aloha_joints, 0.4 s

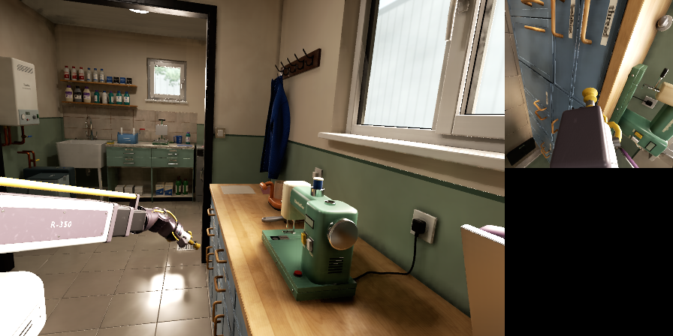R joints 28 71 54 55 -52 -45 -28, 579 -404 857, 20 -74 -65, 41 -54 74, 40. Torso joints 674. Camera -392 -369 1337, 96 -22 -18, -21 -98 6
[0.490, 1.237, 0.054, 0.055, -0.905, -0.792, -0.494, 1.00, 0.674]

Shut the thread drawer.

done
